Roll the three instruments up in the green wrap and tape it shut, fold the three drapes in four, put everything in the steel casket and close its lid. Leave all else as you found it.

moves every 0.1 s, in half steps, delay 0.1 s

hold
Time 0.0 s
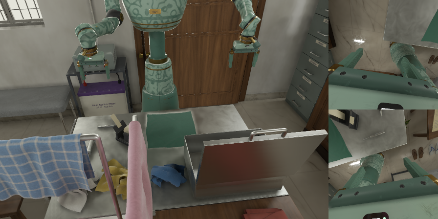C536 R410637499500600501400500497110e429582569 L594636520500600500400500497110e598563590

L500498500
R500498500
Re498508500 Le504504501
hold
Re494518501 Le507510503
Re494520501 Le508512503
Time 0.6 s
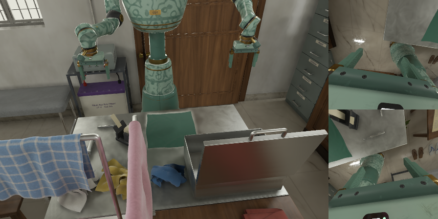C536 R410637499500600501400500497110e428584569 L594636520500600501400500497110e599564590

Re492524501 Le510514503
Re490524499 Le510512503
Re488528500 Le512514502
R498498502e488530500 L500498502e512514502
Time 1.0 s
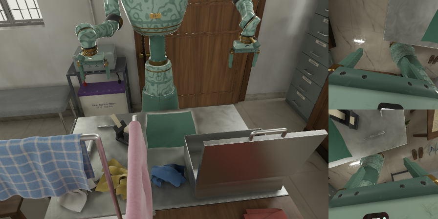C536 R410637499500600501400500497110e427589569 L594636520500600500400500497110e601567591

Re486532498 Le514516502
Re481534497 Le514516500
Re475534496 Le516518500
Re471536494 Le516518498
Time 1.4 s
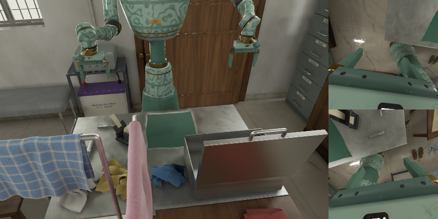C536 R410636500500600501400500497110e424596569 L594636521500600500400500497110e604570591

Re467536493 Le516518498
Re460536492 Le518516497
Re454534490 Le518516497
Re446530490 Le518514497
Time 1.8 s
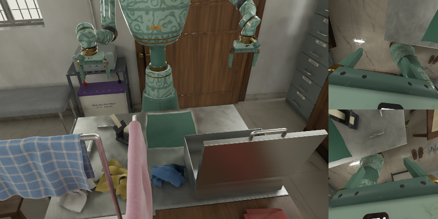C536 R410636499499600501400499497110e417603567 L594636520500600500400500497110e607574591

R500498498e421522487 Le518514497
Re401512486 Le516514496
R498500502e407506485 Le516512496
Re425504485 Le516510496
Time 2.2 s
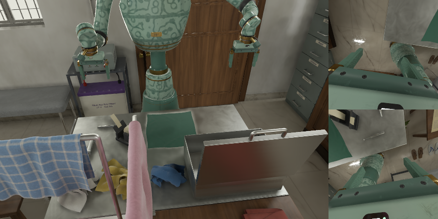C536 R410636499499600500400499497110e400609565 L594636520500600500400500497110e611577590

R500500502e439504483 L500500502e516510496
Re449504481 Le514508496
Re457504482 Le514506496
Re465504483 Le512506496
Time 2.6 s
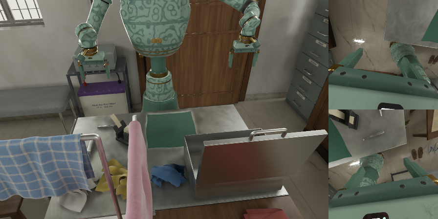C536 R410636500499600501400499497110e386610561 L594636521500600500400500497110e614579590

Re469504484 Le510506497
R500500500e474504486 Le510504497
Re478504489 Le508504497
Re482502490 L500502500e506504497
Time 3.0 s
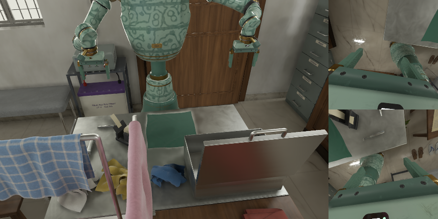C536 R410636499499600501400499498110e379610558 L594636520500600500400500497110e617580589

Re487502492 Le506504497
R500502502
Re491502495 L500500502e504502499
hold
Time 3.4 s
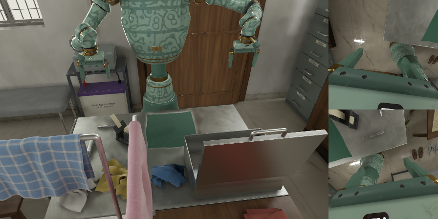C536 R410636499500600501400500498110e377611556 L594636520500600500400500497110e618581588

hold
hold
hold
R503504481498500500500 L483500468496500501500
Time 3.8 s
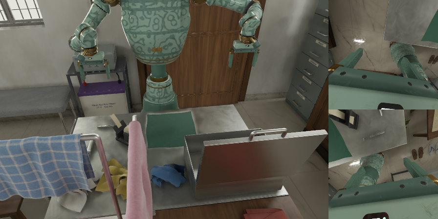C536 R410637499500600501400500498110e375611555 L594636520500600500400500497110e618581588

R508506460494500499500 L468498436492500499500e484538444
R509508450494500499500 L462496421490498499500e472554435
R509506450492500499500 L460496421490500499500e466554434
R510504454492498499500 L461494423488500500500e462546435
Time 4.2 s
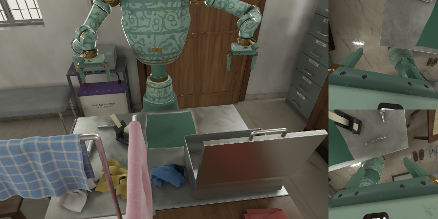C536 R411638493500600498400500498110e380612552 L588636510500600496400500497110e615588579

R510504456492500501500 L459494425488500500500e460540435
R510506454492500501500 L459494423488500500500e458534435
R510508454492500499500 L461496423488500500500e455530438
R510506454492500499500 L461496423488500500500e451526440
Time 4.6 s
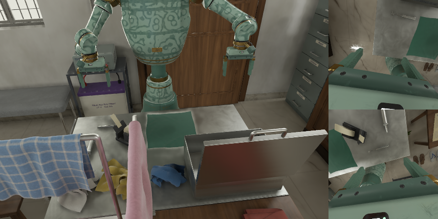C536 R413639484500600493400500497110e387614546 L581635495500599489400500497110e606596564

R510504454492500499500 L461494425488500500500e449522441
R508506454492500499500e550512481 L461494425488500500500e447518443
R510506454492500501500 L461496423488500500500
R510506454492500501500 L461496423488500500500
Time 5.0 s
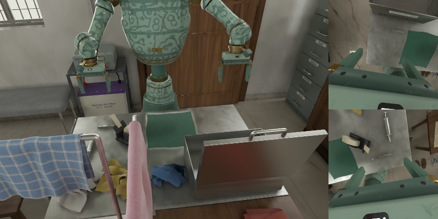C536 R415640473501599488400501497110e396616542 L572634478500598482400500497110e596601551

R508504456492500499500e552506484 L463496429490500499500
R504502475e539506492 L476496457
R503500493 L492498487496500499500
hold
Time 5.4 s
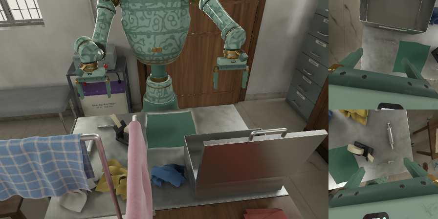C536 R417642464501599484400501497110e406616538 L564633462500597476400500497110e586601541

hold
hold
hold
R499500506500486502495 L498500498502512500495
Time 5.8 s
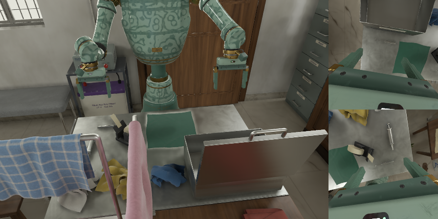C536 R417642464501599483400501497110e406616538 L564633462501597474400500498110e586602541

R502500512501472504489 L496500499504526497491
R502500514503468504500 L494500499503530495500
R500500512503468504495 L493500497503530495495
R502498512503468504500 L495498497506530497500
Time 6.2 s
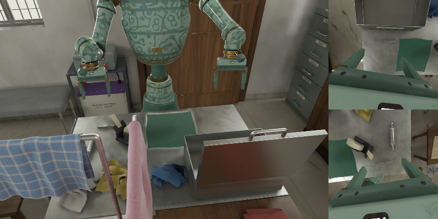C536 R417642466502599484402498481099e404616539 L563633461499597476401502513101e585601540

R502498514503466504494 L496498499506530497496
R502498514502466502500 L496500499503530495500
R502500514502468502495e495502505 L495500497503530495495
R502500514503468504500e494500503 L495498497503530495500
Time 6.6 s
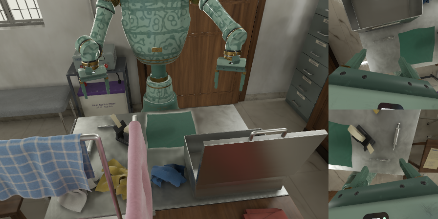C536 R417642468503599487410497456088e400616540 L562633461496598480406504535092e584599538

R502500514505468503495e488496502 L496498499503530495495
R500500514503468504500e488496502 L496498499504530497500
R502500514503468504494e492500503 L495500497506530497496
R502500514503468504500 L495500497505530495500
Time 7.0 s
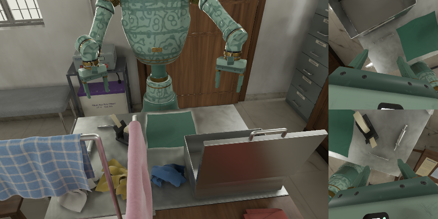C536 R418642471504599489424496436078e398615541 L561633460495599484417505556082e583598536

R502500514503468504495 L496500499503530495495
R502498514502466502500 L496498499503530495500
R500498514504468501495e492498501 L496498499503530495495
R500500514505468503500 L496500499503530495500
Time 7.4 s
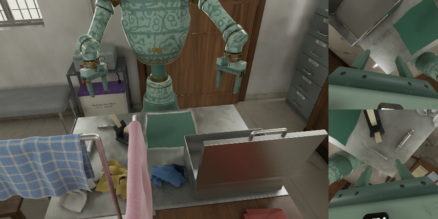C536 R418642474504600492442496419067e395615541 L560633459495599489433505574073e581597533

R502500514503468504494 L495500497504530497496
R502500514503468504500 L495498497506530497500
R500500514503466504495 L496498499505530495495
R500498512503466504500 L496498499503528495500
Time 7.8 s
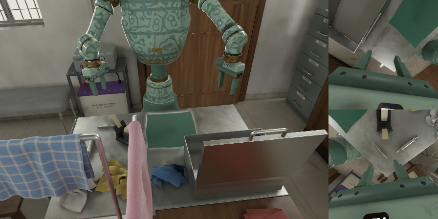C536 R418642477503600495464497407056e393614542 L559633458495600493452504588064e578595531

R500498512503468504494e492496503 L496500499503528495496
R502500514502468502500 L498500498503530495500
R502500514502468502495 L497498496503530495495
R502500514503468504500 L495498497503530495500
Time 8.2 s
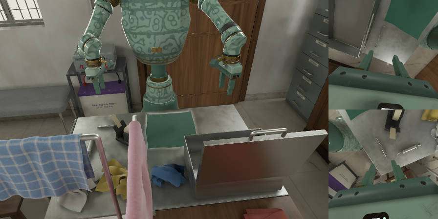C536 R419642479501600498489498401045e390613542 L559633458497600497473502596055e576593528

R500498512503470504500e494496501 L496498499504528497500
R501498508502482502500 L498500500504518497500
hold
L500498500
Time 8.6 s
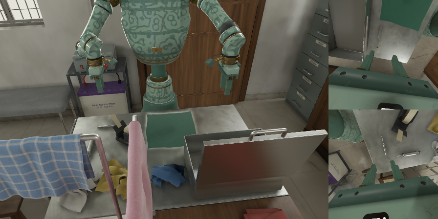C536 R419642482500600500509500400040e389612542 L558633457499600500492500600050e574592527

R498500500500500500500
hold
hold
hold
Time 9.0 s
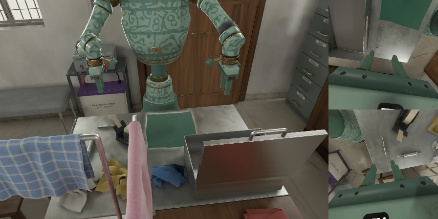C536 R419642482499600500509500400040e389612542 L558633457500600500492500600050e574592526

L500500502
hold
L500498502
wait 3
R500502502 L500502502
R500512502e512524500 L500514502e504516501
R500526500e518544501 L500528500e510526499
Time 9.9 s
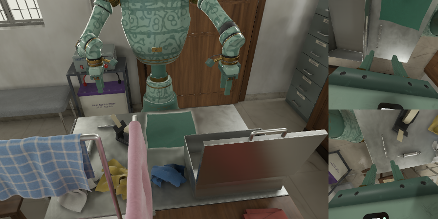C536 R418643482499600500509500400040e389612543 L558634457500600500492500600050e574592527

R502540500e516554500 L500540500e512536498
R502548500e516558502 L502546498e512540498
R500554502e517560504 L500554500e512544498
R500546502e506550499 L500548502e514540498
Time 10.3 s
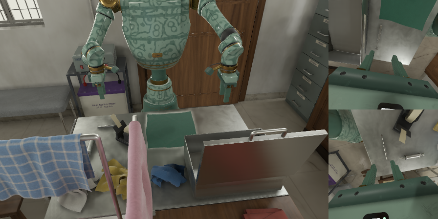C536 R419652482500600500509500400040e393623543 L558644457500600500492500600050e576599526

R500540500e497542496 L500540502e514538498
R498540500e493540495 L500538500e512538496
R498544502e493542497 L500542500e512540496
R500542502e493542497 L500542500e512538496
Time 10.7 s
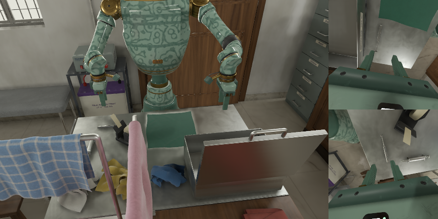C536 R419662482499600500509500400040e393634543 L558653457500600500492500600050e579608526

R500538500e493540495 L500538502e514536496
R500536500e491538493 L500538502e514536496
R500538502e491540495 L500538502e514534496
R500538502e491540495 L500536500e516532496
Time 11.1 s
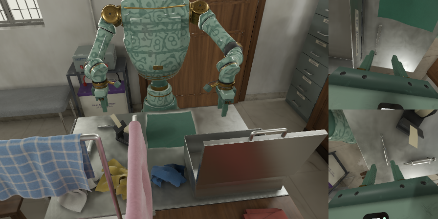C536 R419671482499600500509500400040e392643542 L558662457500600500492500600050e581616525

R500534500e489536492 L500532500e517528493
R500522500e484528488 L498522502e519522493
Re489514492 L500508502e516506496
Le508496499
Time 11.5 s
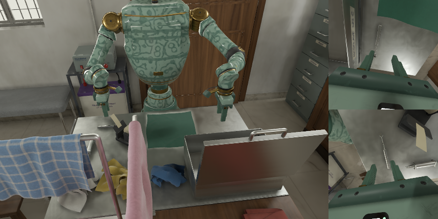C536 R419677482499600500509500400040e389651541 L558669457500600500492500600050e585622524

hold
hold
hold
R498516498501500496500 L497524496
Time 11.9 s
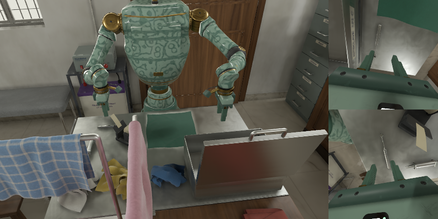C536 R419677482499600500509500400040e388651540 L558668458500600500492500600050e586622524

R495530497501500490497 L495548493500500500503
R493538497500500488500 L493558491
R493536497500500488500 L495554491498500500500
R493536497501500490500 L495554491
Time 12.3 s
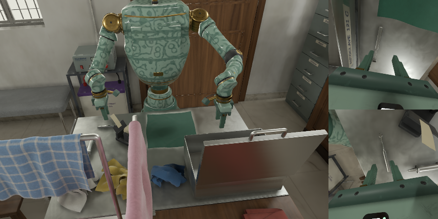C536 R418683481507600501509500400037e393655543 L557678456500600501492499600053e583625523

R493536497501500490500 L495556491498500500503
R493536495500500488500 L495556491
R493534497501500490500 L495550491
R496520499 L497532496
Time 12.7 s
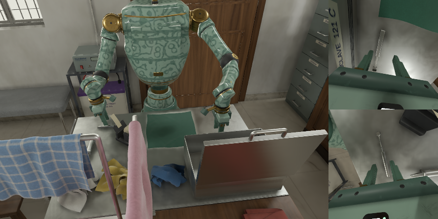C536 R416690480515599501509500400037e399660547 L556689454499600500492500600056e578630523

R498506500500500498500
hold
hold
hold
hold
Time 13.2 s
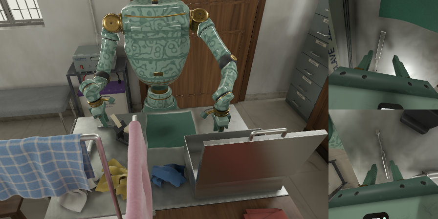C536 R416693480518598502510500400037e401661547 L555693453499600500492500600056e576631523

L500502500
L500504500
L498506500
L498508500
L500508502
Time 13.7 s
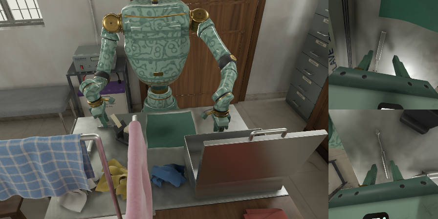C536 R416693480518598502510500400037e401661548 L555694453499600500492500600056e576632523

L500506502
L500506500
L500508500
L500508502
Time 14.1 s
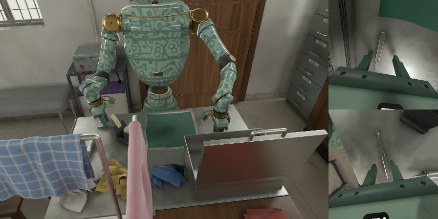C536 R416693480518598502510500400037e401661548 L555696453499600500492500600056e575632523

L500508502
L500508500
L500506500
L500498500
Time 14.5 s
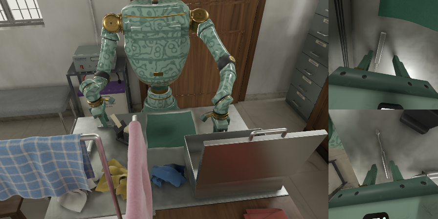C536 R416693480518598502510500400037e401661547 L555697453499600500492500600056e574633523

hold
hold
L500500502
hold
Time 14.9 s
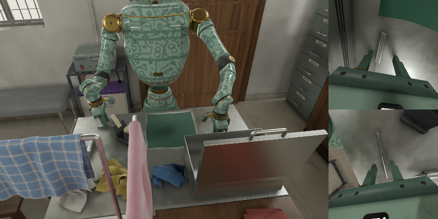C536 R416693480518598502510500400037e401661547 L555697453499600500492500600056e574633522

hold
hold
R500502500
R500506500
R500506502
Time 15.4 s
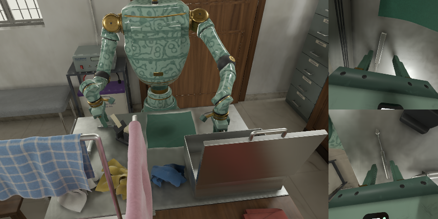C536 R416694480518598502510500400037e402661548 L555698453499600500492500600056e575633523

R500506502
R500508500
R500508500
R500508502
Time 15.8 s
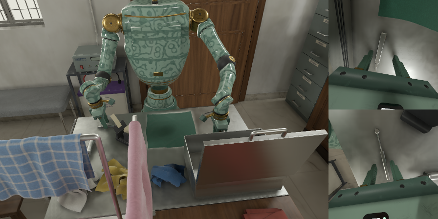C536 R416695480518598502510500400037e403662548 L555698453499600500492500600056e574633523

R500506502
R500506500
R500506500
R500506500
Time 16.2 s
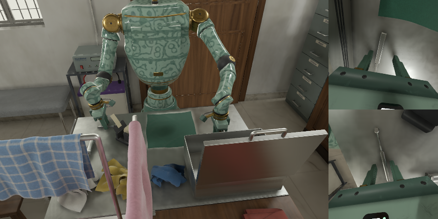C536 R416697480518598502510500400037e404662548 L555698453499600500492500600056e574633523

R500508500
R500500502
hold
hold
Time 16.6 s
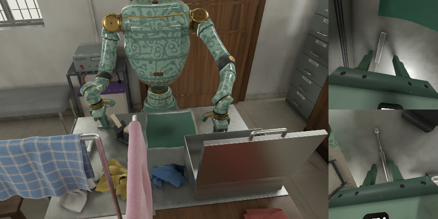C536 R416697480517598502510500400037e404662548 L555698453499600500492500600056e575633523

hold
hold
hold
R500498500500500500491 L500498500500500500486
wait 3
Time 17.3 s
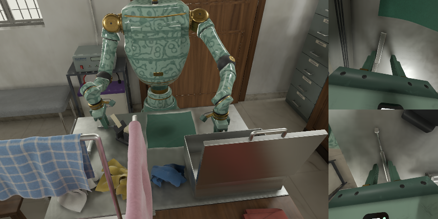C536 R416697480517598502510500400028e404662548 L555697453499600500492500600042e574633522

R500500500500500500492 L500498500500500500486
hold
R500498500
R500498502
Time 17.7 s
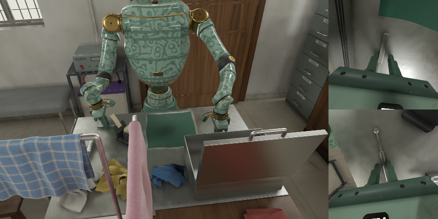C536 R416697480517598502510500400020e404662548 L555697453499600500492500600028e574632522

R500498502500500500495 L498498502498500500493
hold
hold
hold
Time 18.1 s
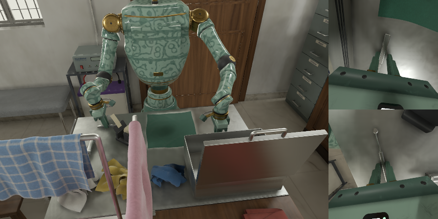C536 R416697480517598502510500400015e404662548 L555697453499600499492501600021e575633523

R500500500498500500495 L500500500502500500493
hold
R500500500500500500500 L500500500500500500500
hold
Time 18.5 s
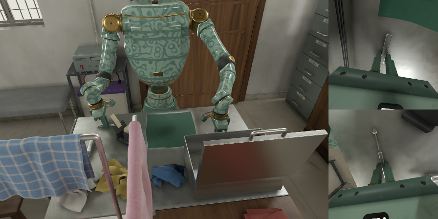C536 R416697480517598501510500400010e404662548 L555697453499600500492500600014e574633522

R500498502500500500497 L500498502500500500494
L500498502
hold
L500498500500500500504
R500500500500500500495 L500498500500500500490
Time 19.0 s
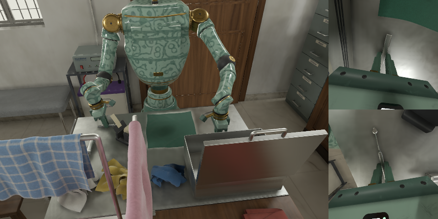C536 R416697480517598502510500400009e404662548 L555697453499600500492500600013e574633522

hold
hold
hold
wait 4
R501482504 L501484506
